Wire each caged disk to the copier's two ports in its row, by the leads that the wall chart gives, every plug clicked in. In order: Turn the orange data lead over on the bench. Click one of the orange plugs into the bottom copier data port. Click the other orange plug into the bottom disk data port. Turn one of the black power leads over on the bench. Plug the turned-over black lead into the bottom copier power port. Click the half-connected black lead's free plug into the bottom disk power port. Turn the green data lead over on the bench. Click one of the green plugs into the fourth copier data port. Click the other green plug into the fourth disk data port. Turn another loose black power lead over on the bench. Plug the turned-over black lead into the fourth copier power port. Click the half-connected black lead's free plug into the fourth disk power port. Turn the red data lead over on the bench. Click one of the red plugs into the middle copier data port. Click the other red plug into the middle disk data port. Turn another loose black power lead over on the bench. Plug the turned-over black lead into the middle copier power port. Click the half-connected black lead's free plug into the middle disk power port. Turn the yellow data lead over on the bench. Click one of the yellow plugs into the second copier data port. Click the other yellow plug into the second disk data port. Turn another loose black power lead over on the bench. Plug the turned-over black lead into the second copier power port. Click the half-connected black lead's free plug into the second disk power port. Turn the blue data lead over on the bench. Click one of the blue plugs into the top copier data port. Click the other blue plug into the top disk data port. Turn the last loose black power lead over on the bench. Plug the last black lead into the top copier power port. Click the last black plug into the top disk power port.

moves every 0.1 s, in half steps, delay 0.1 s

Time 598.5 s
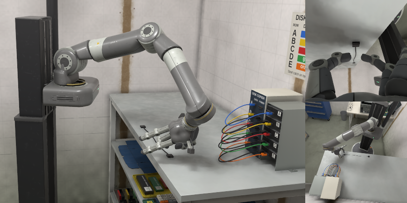C515 R524642610471576558406489468026t500475658i530625657m500524660r470624657e501537641

hold
hold
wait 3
R499508498
R497518499
R497528499
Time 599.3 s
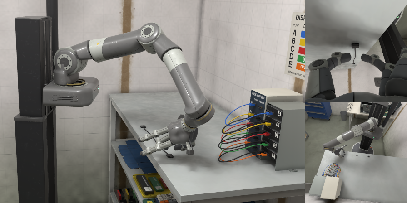C515 R524644609471576558406489468026t500475658i530625657m500524660r470624657e501537641

R498532501
R500524500
R500516500
hold
hold
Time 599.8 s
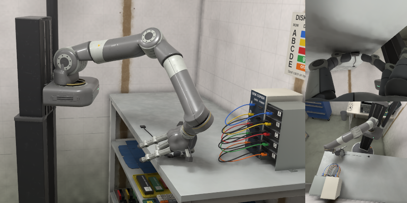C515 R523650609471576558406489468026t500475658i530625657m500524660r470624657e502542639

Rt500506500m500496500
Rt500507500m500495500
Rm500495500
R500500500m500495500
Rt500498499m500499499
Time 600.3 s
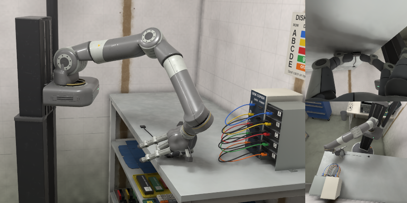C515 R524650609471576558406489468017t500480658i530625657m500520661r470624657e502542640

Rt500500499i500496503m500496498r500497502
Rt500501498i500493506m500494496r500493506
Ri500493506m500495498r500493506
Rt500503499i500492506m500494498r500492506
Ri500492506r500492506
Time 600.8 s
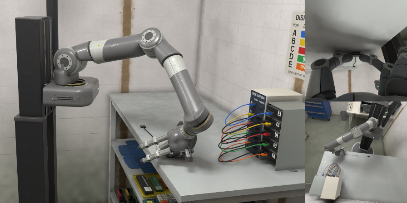C515 R524650609471576558406489468017t500479658i530617663m500518660r470617664e502542640

Ri500492506r500492506
R500498500t500504498i500492505r500492505e503504507
R500490500497500499500i500492505r500492505
R499476503492500497500i500492505r500492505
R499452503484500493500i500492505r500492504
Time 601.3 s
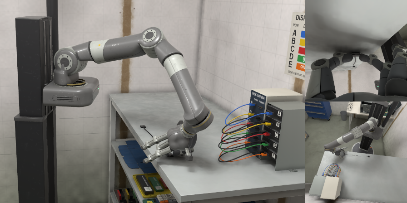C515 R524648609472578556406489468016t500479658i530605671m500518660r470605672e502539643

R499430503475498491500i500492504m500494497
R498410505467498487500
R497400510462498485500r500496502
R496396510457496485500i500497501r500496502
R497396510457496485500
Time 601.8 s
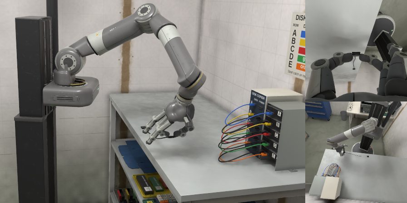C515 R523624610483595528405492470016t500479658i530596676m500518660r470596676e493513669

R497402508460498486500
R497408508462498487500e424432589
R499414507464496486500e423444583
R499416507465496488500e427460581
R499418507465498488500e431472580
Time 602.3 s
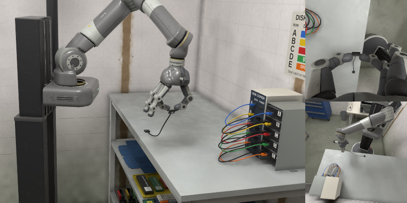C515 R523599612498600493405496470016t500479658i530595676m500518660r470595676e472495693

R499420507465498488500
R499420507465498488500
R497420510465498488500e455526602
R494422517462498487500e459548618
R493424531460498486500
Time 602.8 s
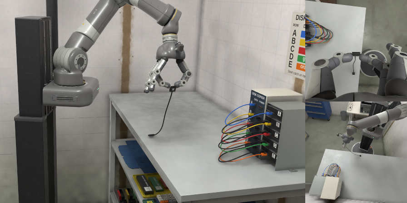C515 R522579613510593464405498469016t500479658i530595676m500518660r470595676e459495713

R485434549462498487500
R479446565465498488500
R477454576473500492500
R475458583481500495500
R475464581488500498500
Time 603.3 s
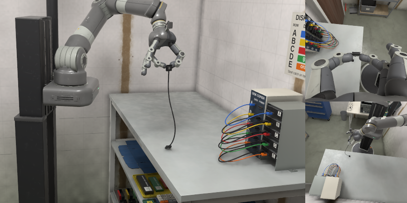C515 R517562629521576439405501468016t500479658i530595676m500518660r470595676e439512743

R476468579e437538536
R479468571
R483464559
R490468541
R497476520501502502500
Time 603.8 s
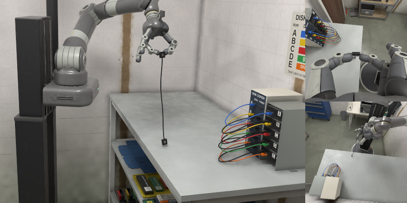C515 R511552649522574436405501468016t500479658i530595676m500518660r470595676e421523754

R506486498
R513494480501502502500
R519498467
R522500459500502500500
R527500448500504500500
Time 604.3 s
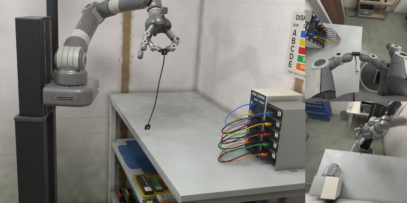C515 R514550643520574436405500470016t500479658i530595676m500518660r470595676e428520751

R531500438e554472469
R537500427e558466462
R541500419499502498500e566468454
R546500410
R549500407
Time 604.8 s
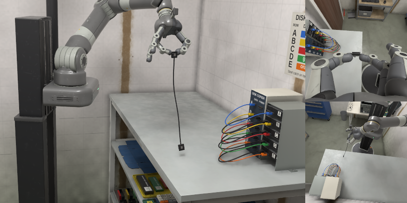C515 R524550625518575436404499472016t500479658i530595676m500518660r470595676e442513742

R548498405499502498500
R548498405
R549500407
R547500408499500498500
R545498413499502498500
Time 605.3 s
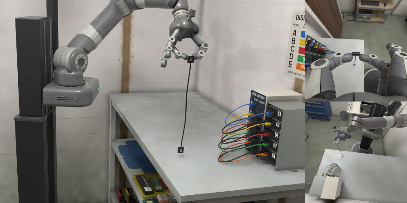C515 R538550596516575436403499474016t500479658i530595676m500518660r470595676e468506719

R543498420
R537500431
R530500440497500499500
R525500451497502499500
R522500463
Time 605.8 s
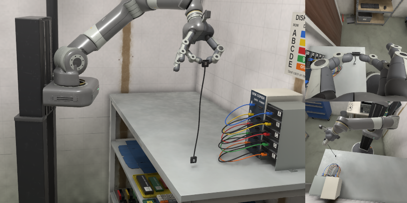C515 R548550577515575435403499476016t500479658i530595676m500518660r470595676e480507702

R516502474499500498500
R508504484499502498500
R503504490
hold
R500498500
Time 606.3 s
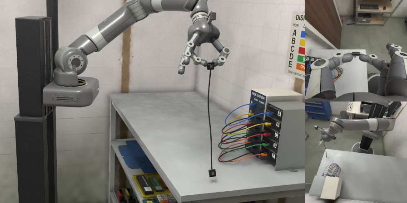C515 R550551573515574435403499478016t500479658i530595676m500518660r470595676e483509699

hold
hold
R490514517
R478526537t500503499i500502499m500495497r500502499
R471532557i500505498r500505497
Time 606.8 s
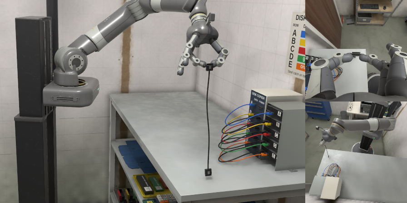C515 R548554577515574435403500477016t500479658i530595676m500518660r470595676e481509703

R468534569497502499500t500502500i500508496m500496498r500508496
R467534578494506500500i500508496r500508496
R468534586492510501500i500508496r500508496e468542591
R471536589489512500500i500507496m500497499r500506496e470558592
R472540587489512500500i500505497r500505497e472576591
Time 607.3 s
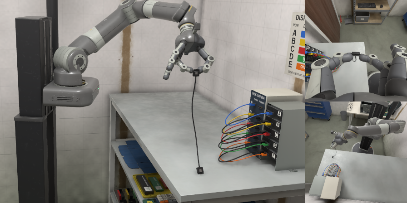C515 R540562596513571430402500482016t500478659i530605671m500518660r470605671e473514721

R479548586490512502500i500504497r500504497e475588583
R485554586488514503500i500503498r500504498e476594574
R490564582488514503500i500503498r500503498e477600565
R492572577488514503500
R497578572490514502500r500501499
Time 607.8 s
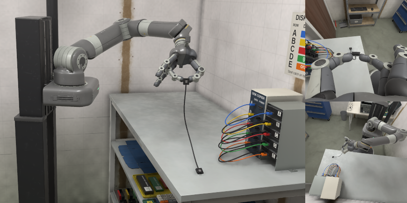C515 R535579622504561421400498494016t500479659i530611667m500518660r470611667e464544747

R498576565490512502500
R501548539494508502500
R500516511
hold
hold
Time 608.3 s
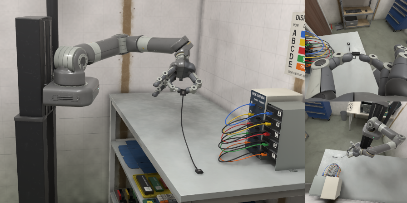C515 R534589630498557418400498501016t500479659i530611667m500518660r470612667e461557752

hold
R502524521496502501500
R503552540493506503500
R506568553490510502500
R509578559490512502500
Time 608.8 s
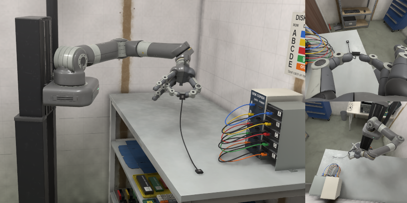C515 R535599638494553416400497505016t500479659i530612667m500518660r470612667e459568754

R507582555490512502500
R509584555490512502500
R510584552491510504500
R511584549491510504500
R512580545493510503500e513540484
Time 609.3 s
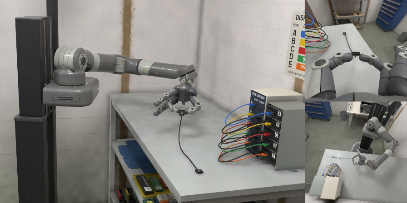C515 R537621653484544412401495516016t500479659i530612667m500518660r470612667e457588752

R511574543493510503500e520514485
R511564539493510503500e524500486
R511558537494508502500e529492486
R511548532e523494488
R509540529500502500500e513500490
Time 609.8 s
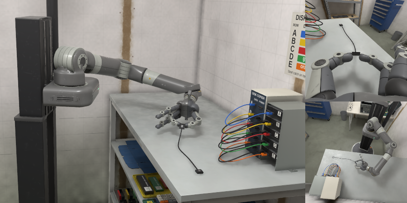C515 R540638663476537410403495524016t500479659i530612667m500518660r470612667e462590749

R506528519e512500493
R503518512i500501499m500499500
R502508506t500501500i500501500
Rt500499500i500499500m500501500
Rt500497500i500499501m500502500
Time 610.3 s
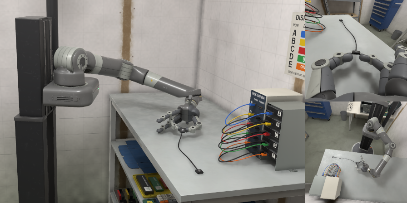C515 R541643667476537411403495524016t500479659i530612667m500519660r470612667e465590747

hold
Ri500502499r500502499
R501500502
R503500512i500504497r500504497
R505496524t500500499i500508494r500507495
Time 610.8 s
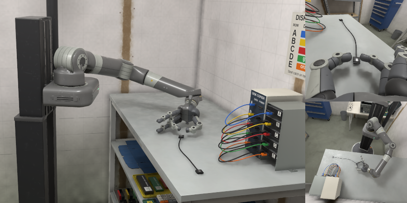C515 R541643668476538411403495524021t500476658i530613666m500520661r470614665e465590747

R508484531i500509493r500508494
R508472531t500498500i500508494m500503500r500507495
R508464525i500505496
R504462516t500498500r500502498
R503476507i500501499r500502498
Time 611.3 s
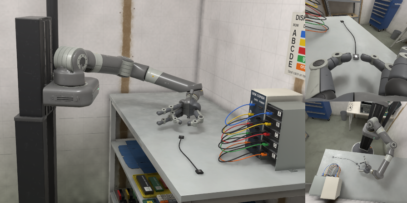C515 R543637675476538411403495524024t500475658i530624658m500523661r470623659e465586748

R501492502
hold
hold
Ri500502498
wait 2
R499500498506500500500
R499500496516500498500
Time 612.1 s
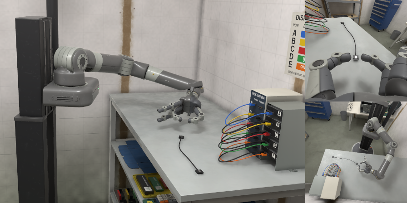C515 R543635676476538411403495524026t500474658i530623659m500523661r470624657e465585748

R497500493527500493500
R496500491537502491500
R496500489546502490500
R495502487552502490500i500503497
R495502487554502489500
